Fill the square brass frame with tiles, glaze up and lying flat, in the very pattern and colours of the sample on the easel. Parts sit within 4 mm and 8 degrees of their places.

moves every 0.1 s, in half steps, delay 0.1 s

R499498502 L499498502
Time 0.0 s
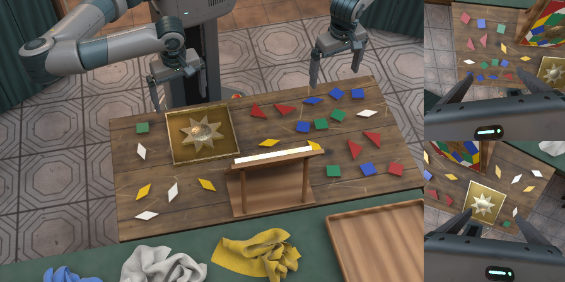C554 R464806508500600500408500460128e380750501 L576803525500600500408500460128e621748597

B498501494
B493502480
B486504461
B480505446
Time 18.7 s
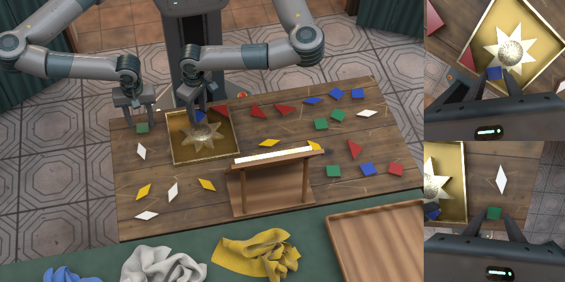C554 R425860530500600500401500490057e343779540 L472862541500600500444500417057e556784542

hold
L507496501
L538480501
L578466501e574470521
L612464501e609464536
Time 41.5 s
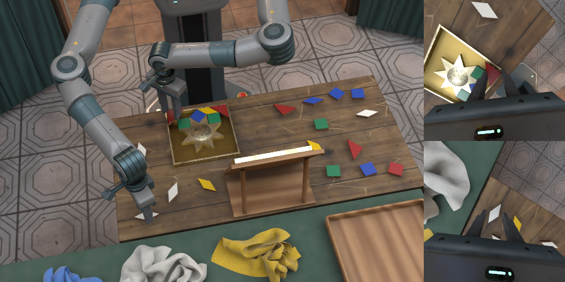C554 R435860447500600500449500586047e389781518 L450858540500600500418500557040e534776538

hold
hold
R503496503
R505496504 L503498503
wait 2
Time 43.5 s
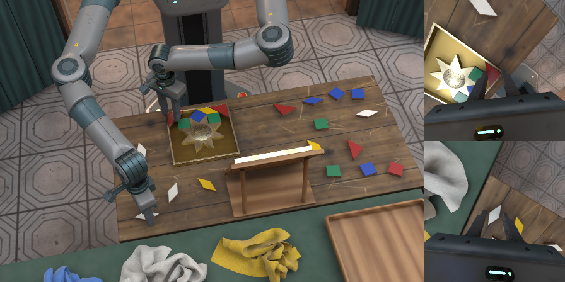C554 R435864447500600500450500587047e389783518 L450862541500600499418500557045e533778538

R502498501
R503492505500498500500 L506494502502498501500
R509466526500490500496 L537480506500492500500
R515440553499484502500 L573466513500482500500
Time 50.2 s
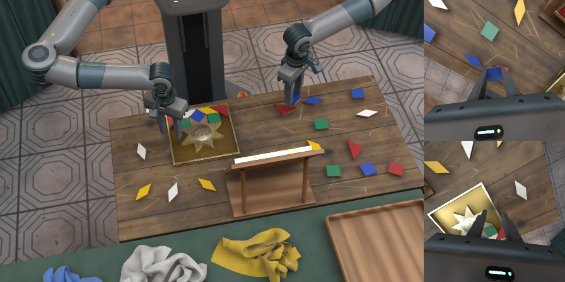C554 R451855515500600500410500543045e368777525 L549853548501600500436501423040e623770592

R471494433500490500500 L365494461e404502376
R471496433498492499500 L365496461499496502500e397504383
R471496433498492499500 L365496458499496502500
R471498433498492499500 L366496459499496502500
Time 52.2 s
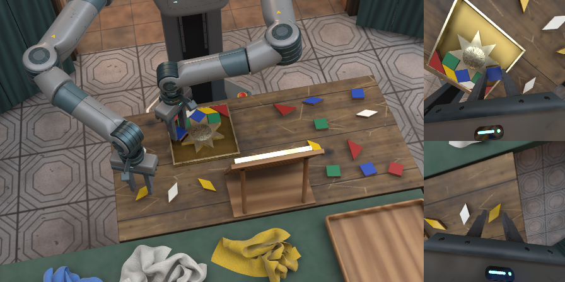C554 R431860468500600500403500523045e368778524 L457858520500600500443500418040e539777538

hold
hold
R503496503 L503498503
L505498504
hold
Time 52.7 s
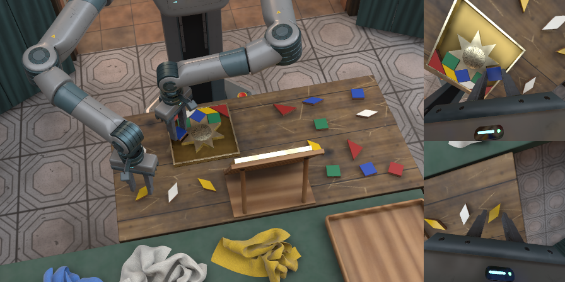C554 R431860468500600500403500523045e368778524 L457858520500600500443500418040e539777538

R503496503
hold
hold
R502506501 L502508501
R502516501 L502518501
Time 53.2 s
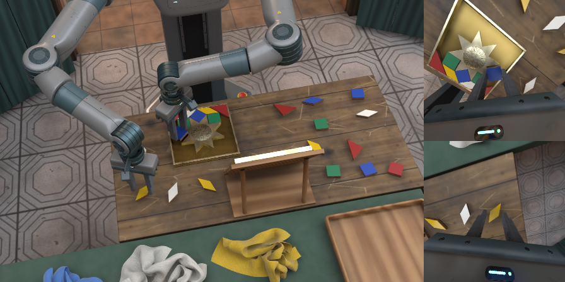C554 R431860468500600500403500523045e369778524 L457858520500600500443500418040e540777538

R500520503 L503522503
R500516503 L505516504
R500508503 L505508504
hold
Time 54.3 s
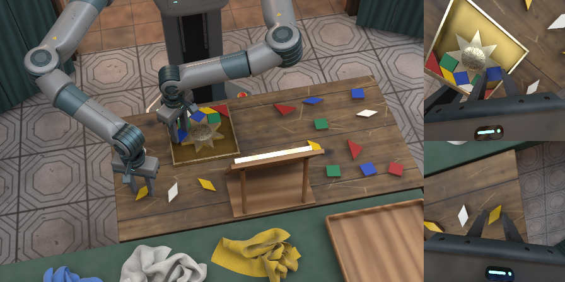C554 R431864468500600500403500523045e369780524 L458862520500600500443500418040e540780538

hold
hold
R505480515500496500500 L519488508500496500500
R513452537500488500500 L551472517500488500500
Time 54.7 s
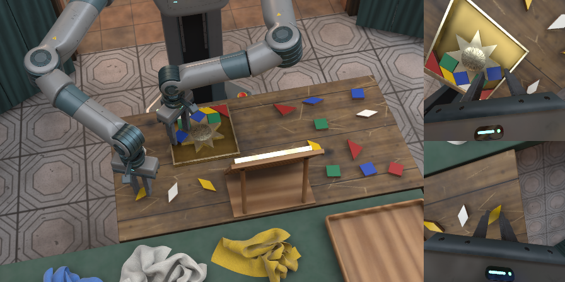C554 R431864468500600500403500523028e369780524 L458862520500600500443500418057e540780538

R522436561500482500500 L587462527500482500500
R529444577500480500500 L612464535500482500500
R531464587502482501500 L624476540500484500500
R531480590502484501500 L626482537500486500500
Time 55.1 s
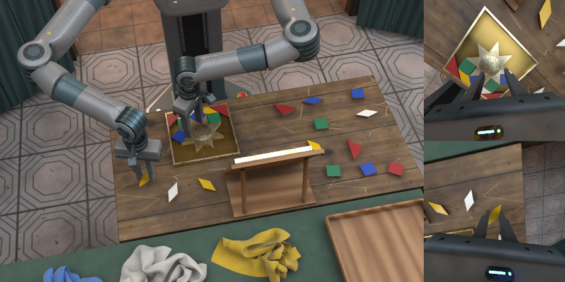C554 R435855478500600499401500514028e365776526 L472856524500600500451500413057e552776540

R531486590503484500500 L628488538501486498500e621486543
R531488590503484500500 L626490540501486498500e619482549
R533490591503484500500 L628492541501486498500
R531494593502484501500 L628496541501486498500
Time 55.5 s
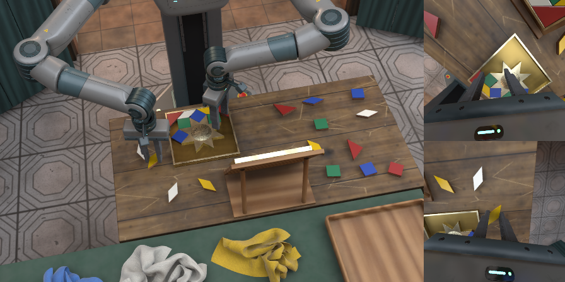C554 R440853493500600499400500504028e363774527 L494854530500600499459499409057e573773547

R533494591500484500500e508498497 L628496538501486498500
R531498590500484500500e510496495 L628500538501486498500
R531502590501484498500 L628504538500488500500
R531508590503484500500 L626510540500488500500
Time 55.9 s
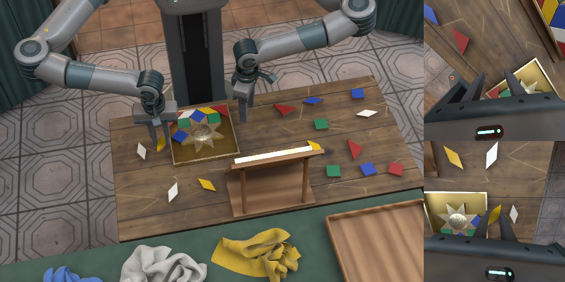C554 R445852508500600499400500495028e363774527 L516854537500600500466500406057e593772559

R531512587503484500500 L622512539501488498500
R528518582502486501500 L616518536501488498500
R522522569500488500500 L597522531501488498500
R518522552500490500500 L574524524
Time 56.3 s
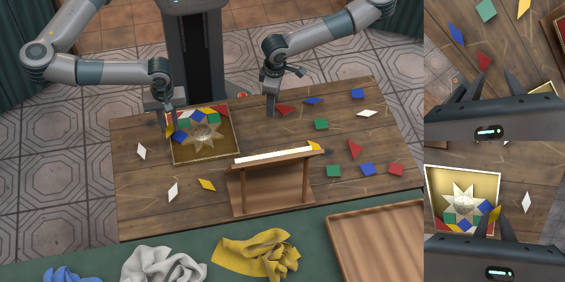C554 R451855522500600500401500486028e366776525 L537857543500600500473500404057e611773575

R511516533 L547520516500494500500e527506539
R504508517
L507504504
hold
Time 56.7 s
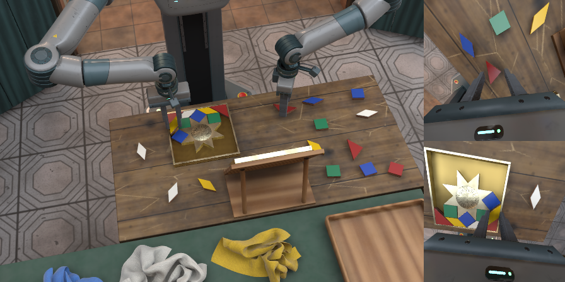C554 R453858528500600500402500482028e369778524 L545860545500600500477500403057e618774585

hold
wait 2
R499500502 L497498500
hold
hold
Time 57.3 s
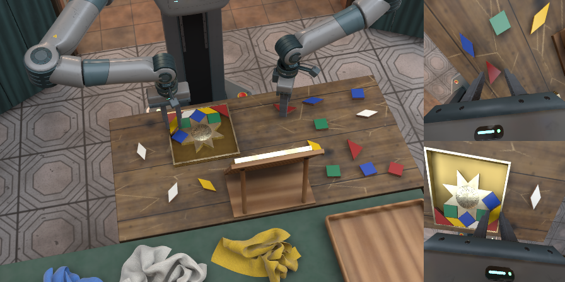C554 R453858528500600500402500482028e369778524 L545860545500600500477500403057e618774585

hold
R499508502 L499508502
R499518502 L499516502
R499522502 L499520502
R499518502 L498516499
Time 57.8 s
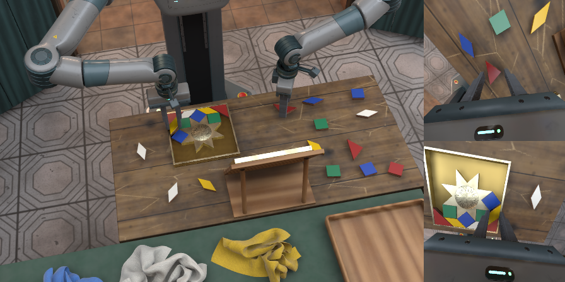C554 R452859528500600500402500482028e369779524 L545862545500600500477500403057e618775584

hold
L499504502
hold
hold
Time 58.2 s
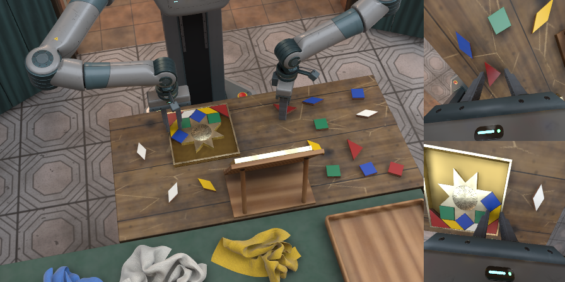C554 R452862528500600500402500482028e369781524 L544864545500600500477500403057e617777584

hold
R499498502500500500529 L499498502500500500479
hold
hold
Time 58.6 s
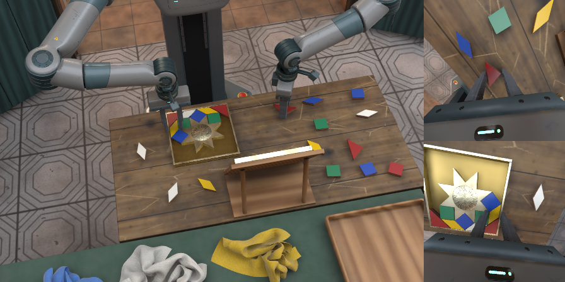C554 R452862528500600500402500482052e369781524 L544864545500600500477500403040e617777584

hold
R494496500 L497492500
R464482493 L477466490500508500496
R435466484 L453440475500516500500
R422456481 L422438459501518498500
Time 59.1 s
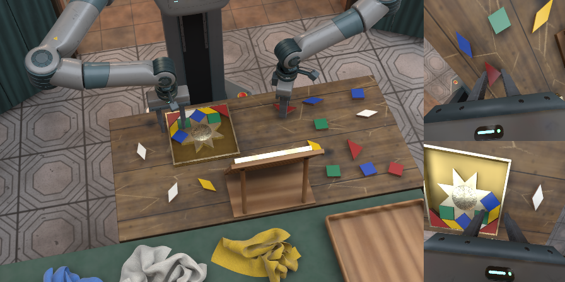C554 R451861527500600500402500482057e367781525 L544863545500600500476500403040e617776583

R429458484e435466533 L401454450501516498500e419478404
R442462487 L388476443501514498500
R449464488 L386484439499512502500
R452464488 L386488439497512500500
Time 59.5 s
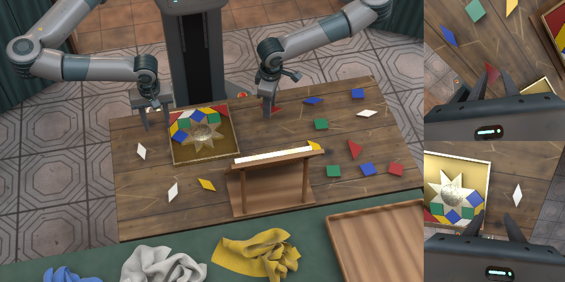C554 R439854524500600500402500482057e355775531 L529854537501600501466501406040e605772569

R451464490 L385488441497512500500e396496419
R449466488e473486519 L385490441497512500500e391494425
R447468489e457482532 L383492440499512502500
R448468487 L385496441499512502500
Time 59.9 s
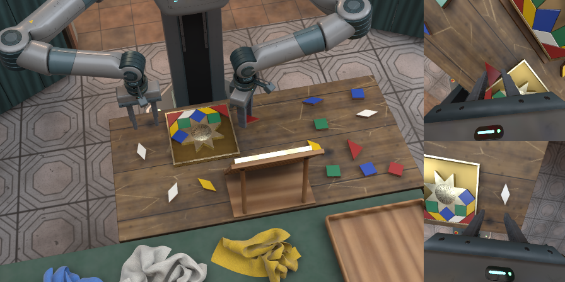C554 R430848522500600500402500482057e347771536 L509853526501600501459501409040e587771554

R448468487 L386496439499512502500
R449470488 L388500441499512502500
R448472487 L388502441499512502500
R447474489 L388506441497512500500
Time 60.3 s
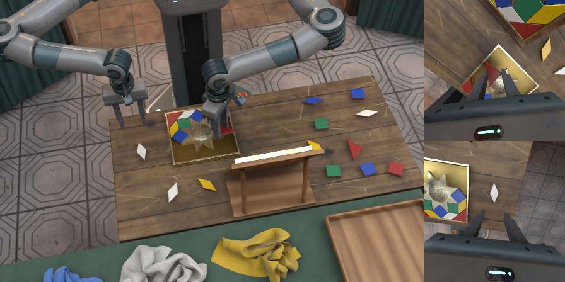C554 R421843519500600500402500482057e340769542 L489852515501600501453501412040e567771544

R445478487 L388508441497512500500
R447482489 L393514443497512500500
R451488490 L402518448497510500500
R460492492 L424522459496508502500
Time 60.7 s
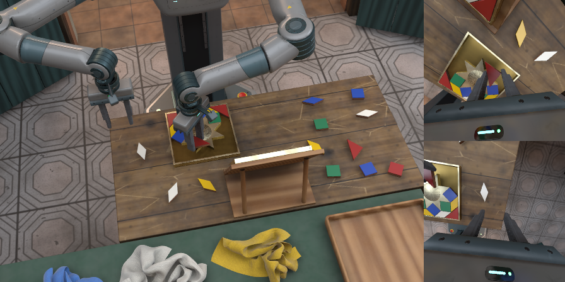C554 R412840517500600500402500482057e333768549 L469854505501600501447502415040e546774539

R471496494 L447522470496506502500
R484498497 L472514484
L490506494499502502500
hold
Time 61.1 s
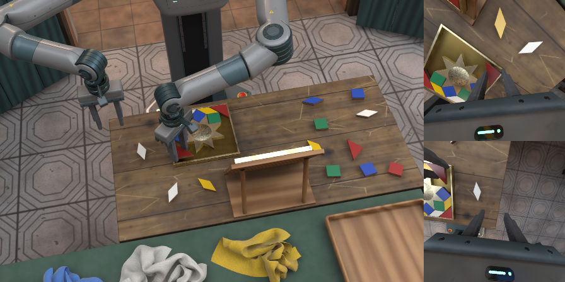C554 R406839515500600500402500482057e330768553 L458858499501600500443500418040e533777538

hold
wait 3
R503498503 L503498503
L505498504
R505498504
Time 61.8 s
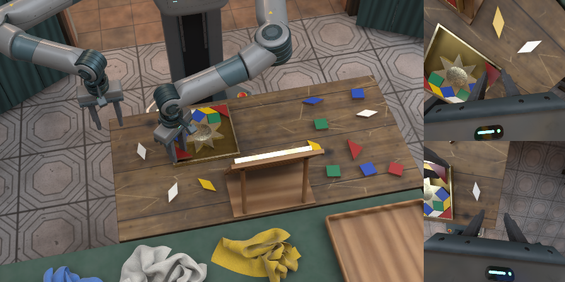C554 R405839515500600500402500482057e330768553 L458858498500600500443500418040e532777538

hold
hold
hold
L502506501
L502514501
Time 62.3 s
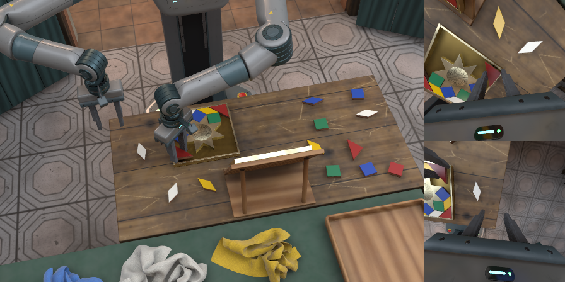C554 R406839515500600500402500482057e330768553 L458858499500600500443500418040e533777538

L500518500
L498514499
L498508499
L500502500
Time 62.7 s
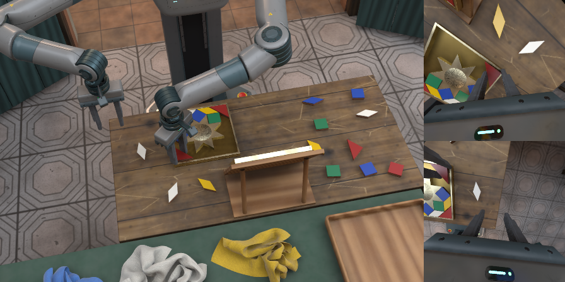C554 R406839515500600500402500482057e330768553 L458861498500600500443500418040e532779538

hold
hold
L502498501500500500517
hold
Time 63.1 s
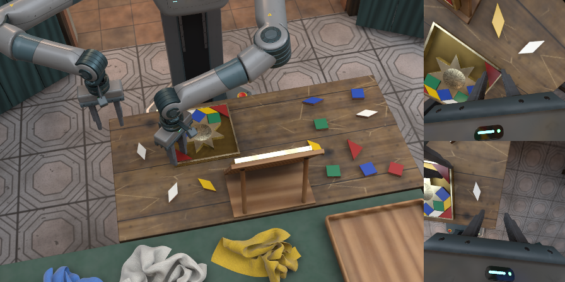C554 R406839515500600500402500482057e330768553 L458862498500600500443500418040e532779538

hold
hold
L507494504
L541480511500508500500
L581464516500516500500
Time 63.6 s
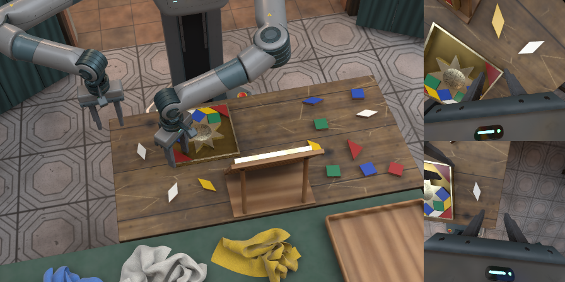C554 R406839515500600500402500482057e330768553 L458862498500600500443500418057e532779538

L617464521500522500500
R503496503 L630472524500522500500
L635484524500522500500
L635488524501522498500
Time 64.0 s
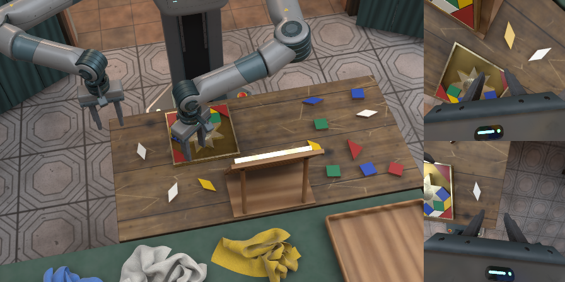C554 R406839515500600500402500482057e330768553 L474857501500600499435500424057e549775539

L638490521503524500500
L638492521503524500500
L638492518503524500500
L638492518501522498500
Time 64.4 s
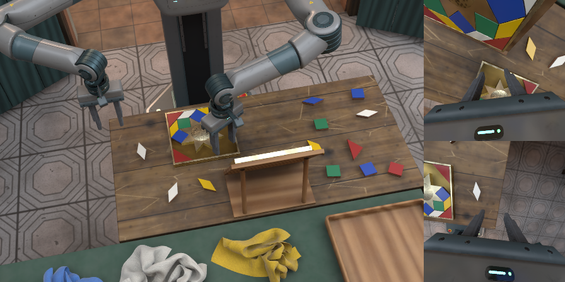C554 R406839515500600500402500482057e330768553 L497855504500600500425500434057e570774546

L637494515501522498500e598486555
L639494513500522500500
L638496511500524500500
L637498509500524500500
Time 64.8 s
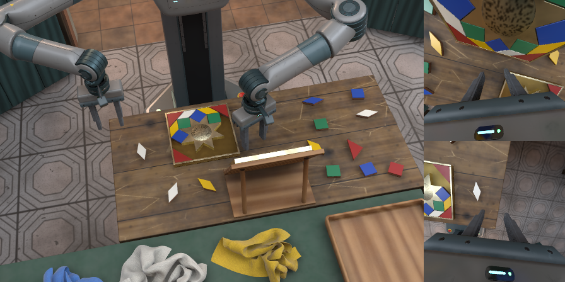C554 R406839515500600500402500482057e329768553 L520854506500600500417500445057e589772555

L637500506501522498500
L637500506501522498500
L638500505501522498500
L638502502500522500500
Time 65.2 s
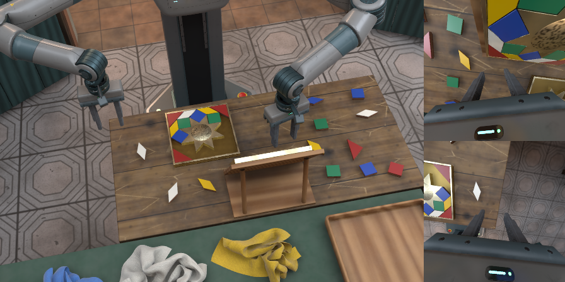C554 R406839515500600500402500482057e329768553 L544854507500600500410500457057e603771567

L638504499500522500500e550498556
L639504498498524499500
L637506496498524499500
L636508495500522497500
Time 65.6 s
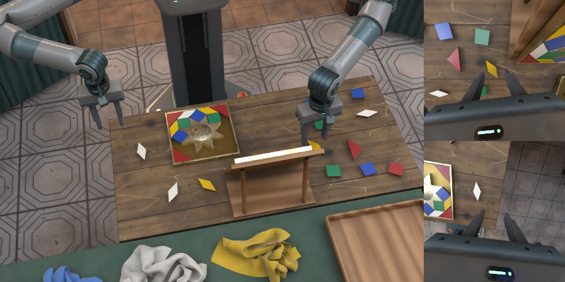C554 R406839515500600500402500482057e329768553 L568855506499600500405500470057e613771578

L630514493501520498500
L618516491501520498500
L593520493498516499500
L568520495498512499500
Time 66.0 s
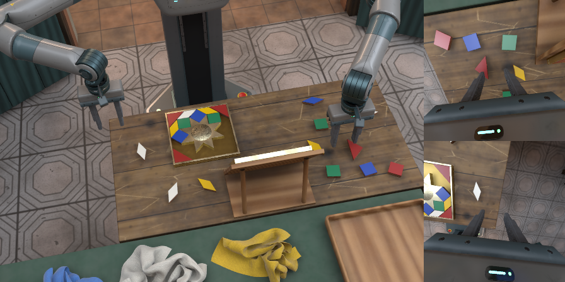C554 R406839515500600500402500482057e329768553 L590857505500600501402500482057e617773584

L538514498
hold
hold
hold
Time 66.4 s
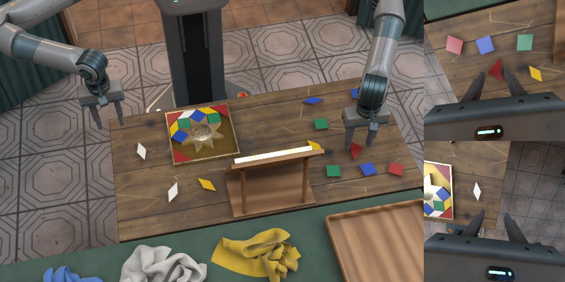C554 R406839515500600500402500482057e330768553 L599860504500600500401500488057e618775586

L499498502
hold
L499498502
L497498500
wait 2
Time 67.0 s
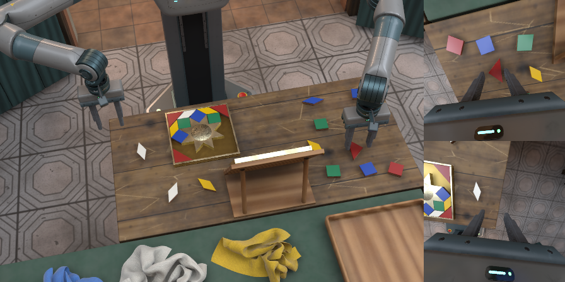C554 R406839515500600500402500482057e330768553 L599860504500600500401500488057e618775585

hold
L499512502
L497524500
L497524500
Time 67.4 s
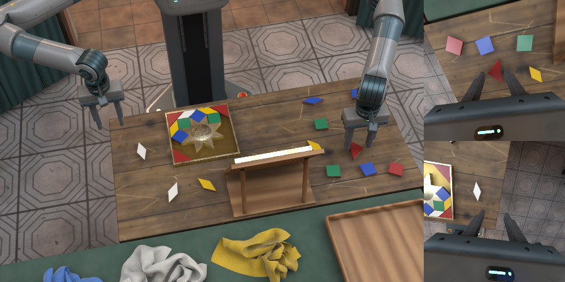C554 R406839515500600500402500482057e330768553 L599861504500600500401500488057e618775585

L499514502
hold
hold
hold
L499498502500500500479
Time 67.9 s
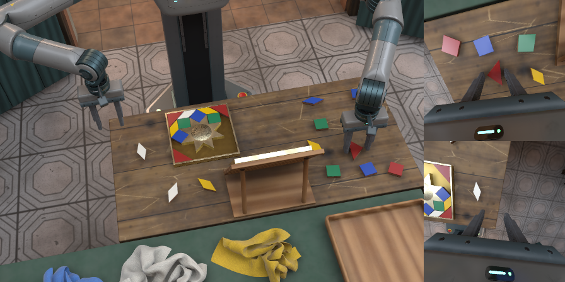C554 R406839515500600500402500482057e330768553 L598864504500600500401500488057e618776585

hold
hold
hold
L497492503500502500500
L478466507500508500500
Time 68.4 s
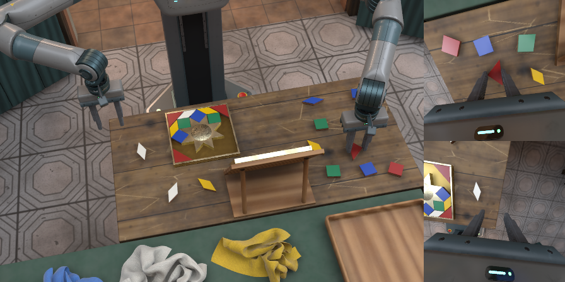C554 R406839515500600500402500482057e330768553 L598864504500600500401500488040e618776585

L451440514500516500500
L416438521500524500500e498466496
Re503496497 L391456525500526500500
L374476527500528500500
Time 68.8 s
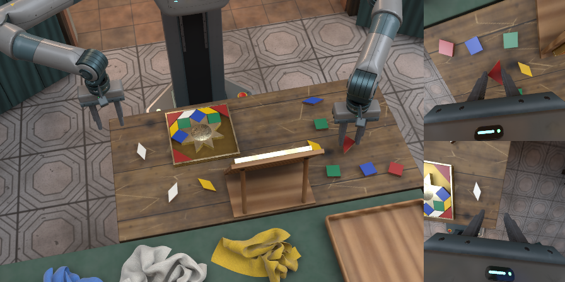C554 R406839515500600500402500482057e330768553 L589856506501600500400501497040e618773585

L370484523502526501500
L368488519502526501500
L368488516502526501500
L366490512500526503500
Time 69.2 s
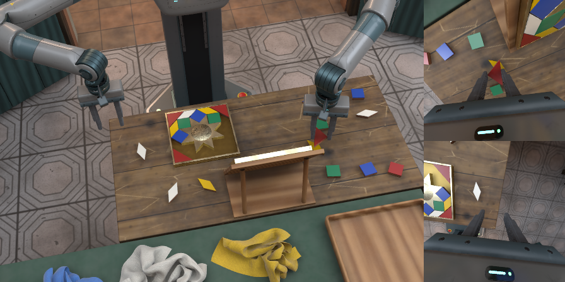C554 R406839515500600500402500482057e330767553 L567853509501600500401501513040e615770580

L366492509500528503500
L367496505500528500500e438500431
L368498500500528500500e428498428
L366500496500526500500
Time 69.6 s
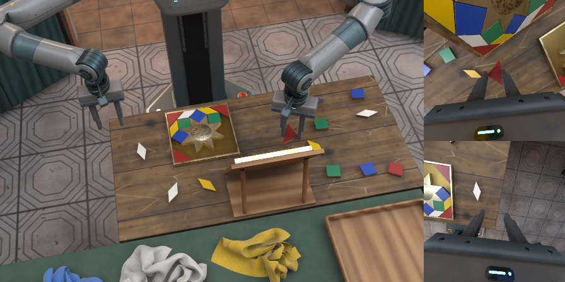C554 R406839515500600500402500482057e330767553 L544852510501600500404501529040e606770570

L366500493499526502500
L367504492499526502500
L370508489499526502500
L377514487500526500500
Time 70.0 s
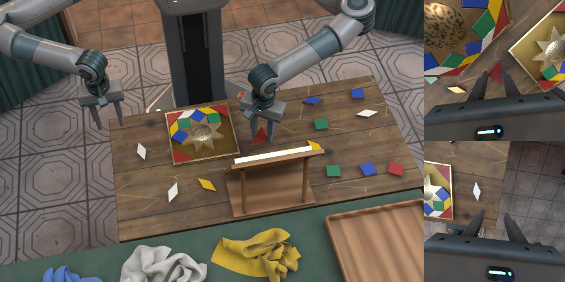C554 R406839515500600500402500482057e330767553 L521853509501600500410501544040e592771558

L388520486500522500500
L413522488499518502500
L437520491499512502500
L467514495499508502500
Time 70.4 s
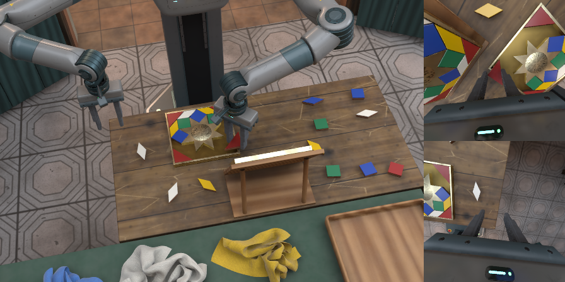C554 R405839515500600500402500482057e330767553 L503856506501600500416501555040e577773549

hold
hold
hold
hold
hold
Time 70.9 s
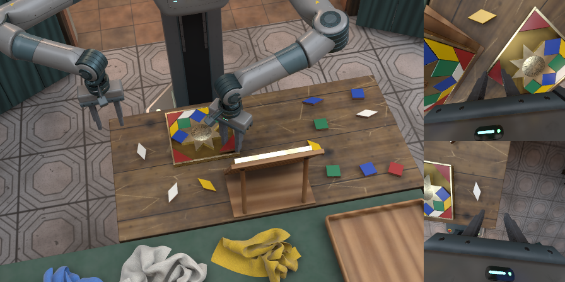C554 R406839515500600500402500482057e330767553 L500858506500600500418500557040e573775547

hold
hold
L503498503
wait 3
L500506503
L502516504
L503520503
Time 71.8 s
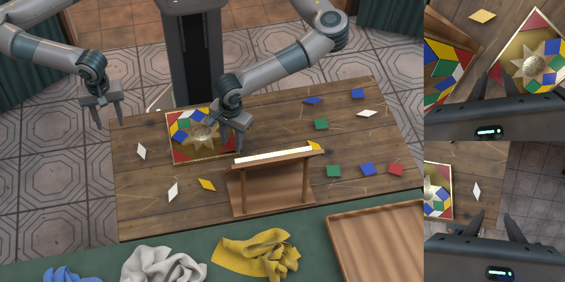C554 R406839515500600500402500482057e330767553 L500858506500600500418500557040e573775547

L506516500
hold
L504502501
hold
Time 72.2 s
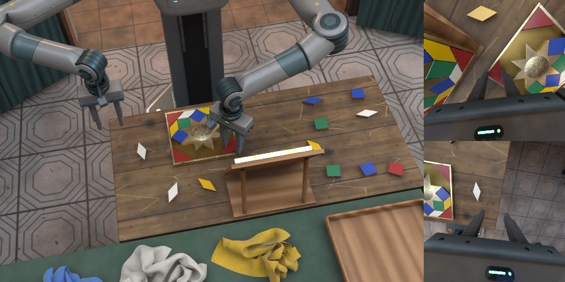C554 R406839515500600500402500482057e330767553 L500861506500600500418500557040e573777547

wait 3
L503500503
hold
hold
L503498503500500500517
hold
hold
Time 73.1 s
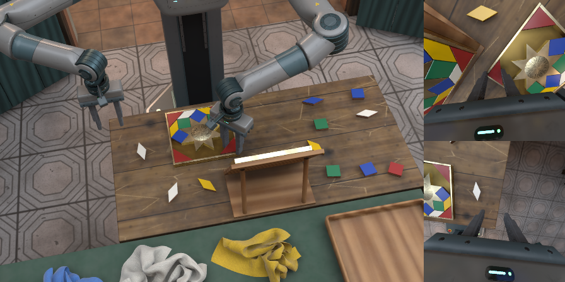C554 R406839515500600500402500482057e330767553 L501862506500600500418500557051e573777547

hold
L519488508500496500500e512490505
L551472517500488500500e547474522
L587462527500480500500e575472538
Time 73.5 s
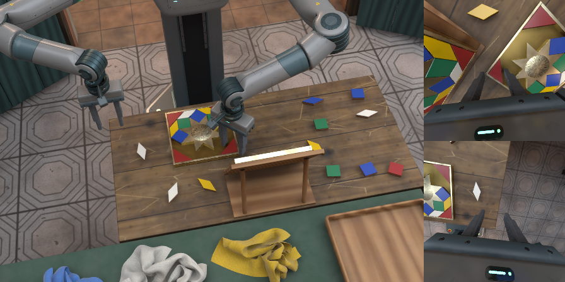C554 R406839515500600500402500482057e330767553 L502861506500600500417500556057e574777547

L612466532500476500500e596476554
Re503496497 L623476532500476500500
L628484523500474500500
L629484513500474500500
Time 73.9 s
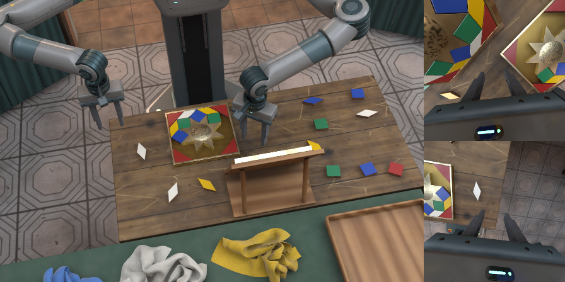C554 R406839515500600500402500482057e330768553 L521856511500600499410500544057e589772555

L631490504500474500500
L630494493501476498500
L629496479501476498500
L623498463501476498500
